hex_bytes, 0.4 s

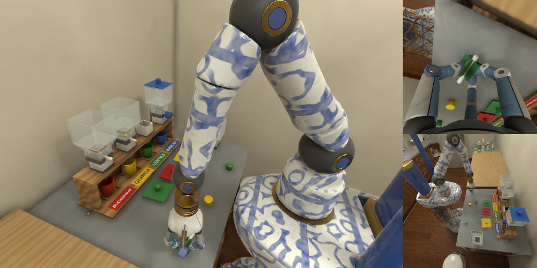R -7 561 339, 0 100 0, -86 0 51, 10, tips 0 -17 144, 6 9 140, -6 9 140. Base. Camera 609, 4 51 86, 100 -7 0

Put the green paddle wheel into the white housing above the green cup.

70FA525F681B82FA06E95800800800800800800800800800800800800
